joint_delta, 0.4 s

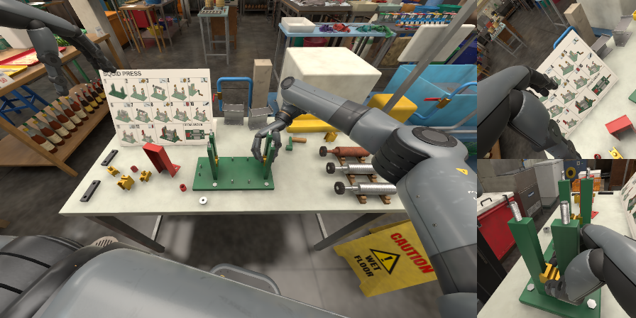R joints 83 25 -76 53 142 -98 -46, 497 12 887, -67 -18 -72, -27 96 2, 20, tips 16 29 123, 25 66 125, 6 66 124, -14 60 121. L joints -22 85 67 123 97 -97 25, 395 435 1159, 0 0 -100, -100 0 0, 96, tips 17 13 122, 29 -106 123, 6 -107 125, -18 -107 121. Torso joints 562. Base. Head 14 50. Camera 124 19 1313, 62 16 -77, 25 -97 0

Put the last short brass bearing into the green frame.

R500499500499500499500509t500494500i500505500m500505500r499507500 B500500500
